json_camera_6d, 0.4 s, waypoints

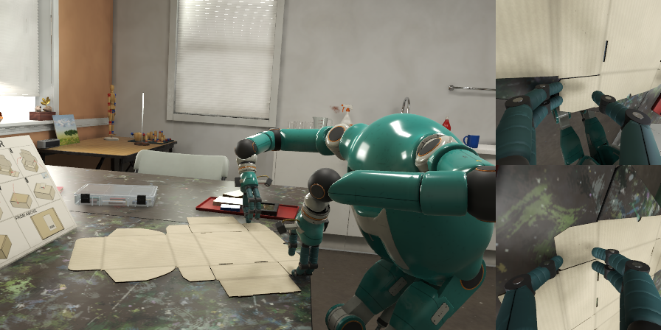R 11 168 1359, 8 95 -30, 29 -31 -91, 43, tips 0 -32 146, 12 28 146, -12 28 146. L 116 229 1007, -20 80 57, -23 -60 77, 43, tips 0 29 145, 12 -31 147, -12 -31 147. Base. Camera 1144, 6 -99 -15
{"right": {"position": [0.011, 0.168, 1.359], "rotation": [0.955, 0.015, 0.295, 0.285, -0.311, -0.907], "gripper": 0.043, "thumb": [0.000, -0.032, 0.146], "index": [0.012, 0.028, 0.146], "middle": [-0.012, 0.028, 0.146]}, "left": {"position": [0.116, 0.229, 1.007], "rotation": [-0.954, -0.020, -0.300, -0.229, -0.601, 0.766], "gripper": 0.043, "thumb": [0.000, 0.029, 0.145], "index": [0.012, -0.031, 0.147], "middle": [-0.012, -0.031, 0.147]}, "base": [0.000, 0.000, 0.000]}

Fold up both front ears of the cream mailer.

{"right": {"position": [0.018, 0.136, 1.338], "rotation": [0.955, 0.013, 0.297, 0.284, -0.326, -0.902], "gripper": 0.034, "thumb": [0.000, -0.028, 0.146], "index": [0.012, 0.028, 0.146], "middle": [-0.012, 0.028, 0.146]}, "left": {"position": [0.113, 0.190, 1.017], "rotation": [-0.954, -0.019, -0.298, -0.225, -0.611, 0.759], "gripper": 0.030, "thumb": [0.000, 0.029, 0.145], "index": [0.012, -0.025, 0.146], "middle": [-0.012, -0.026, 0.147]}, "base": [0.000, 0.000, 0.000]}
